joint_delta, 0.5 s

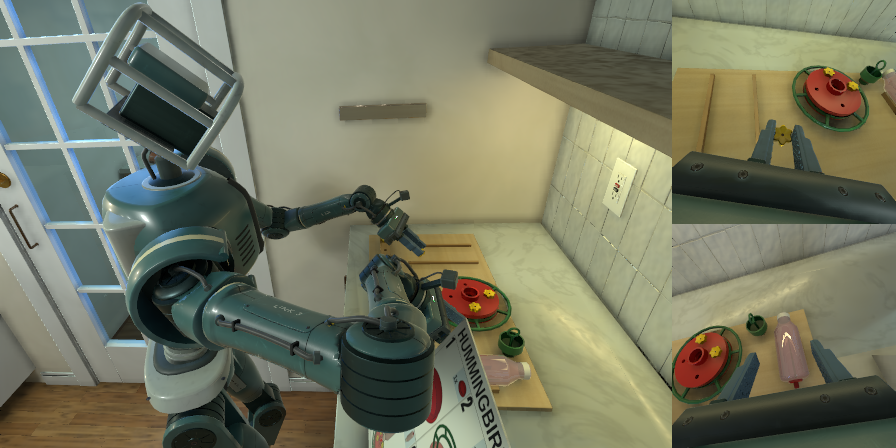R joints 107 55 -123 129 38 -78 -72, 487 -268 135, 69 -26 -68, -37 -93 -1, 72. L joints 35 24 -33 98 -137 64 -3, 586 82 88, 60 -50 -63, -64 -77 0, 24. Torso joints 474. Base. Camera 134 -697 687, 23 83 -50, 95 -30 -6

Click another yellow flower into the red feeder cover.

R501501500500501500499500 L649339444231593466322489 T499 B500500500
